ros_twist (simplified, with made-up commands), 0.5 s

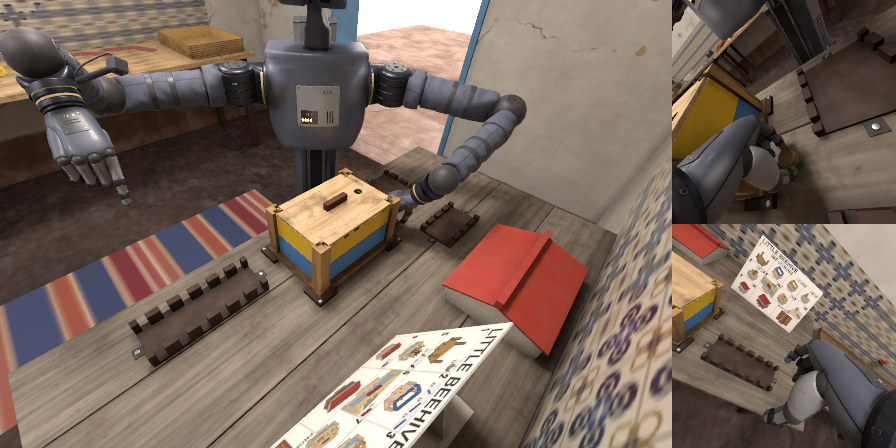R 519 -380 297, -1 0 -100, 82 57 0, 54, tips 15 0 125, 15 94 125, 6 43 74, -10 40 66, -22 39 60. L 331 220 22, 0 0 -100, 58 81 0, 13, tips 15 -27 124, 16 -67 125, 6 -44 73, -10 -40 65, -21 -39 58. Base. Camera 1006 -42 635, -73 9 -67, 9 100 4

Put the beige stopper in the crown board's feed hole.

right_twist: {linear: {x: 0.000, y: 0.000, z: 0.000}, angular: {x: 0.00, y: 0.00, z: 0.00}}
right_gripper: {position: 0.053}
right_thumb: {thumb_x: 0.000, thumb_y: 0.000, thumb_z: 0.000}
right_index: {index_x: 0.000, index_y: 0.000, index_z: 0.000}
right_middle: {middle_x: 0.000, middle_y: 0.000, middle_z: 0.000}
right_ring: {ring_x: 0.000, ring_y: 0.000, ring_z: 0.000}
right_little: {little_x: 0.000, little_y: 0.000, little_z: 0.000}
left_twist: {linear: {x: 0.001, y: 0.000, z: 0.072}, angular: {x: 0.00, y: 0.00, z: 0.00}}
left_gripper: {position: 0.000}
left_thumb: {thumb_x: 0.000, thumb_y: -0.010, thumb_z: -0.003}
left_index: {index_x: 0.002, index_y: 0.011, index_z: -0.003}
left_middle: {middle_x: 0.000, middle_y: -0.001, middle_z: -0.009}
left_ring: {ring_x: 0.000, ring_y: -0.001, ring_z: -0.009}
left_little: {little_x: 0.000, little_y: 0.000, little_z: -0.005}
cmd_vel: {linear: {x: 0.000, y: 0.000}, angular: {z: 0.000}}
